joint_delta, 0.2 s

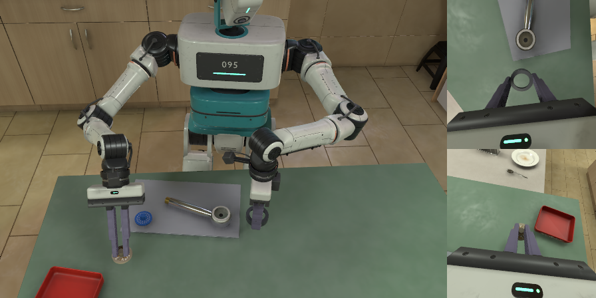R joints 58 34 -40 88 -136 82 24, 670 -234 89, 60 10 -79, 16 -99 0, 15. L joints 85 20 -73 76 -98 103 141, 533 102 88, 0 0 -100, -100 6 0, 59. Torso joints 296. Base. Camera 1171 42 926, -73 -4 -69, -7 100 1

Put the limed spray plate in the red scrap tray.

R529491502407480477496486 L500500500500500500500490 B500500500
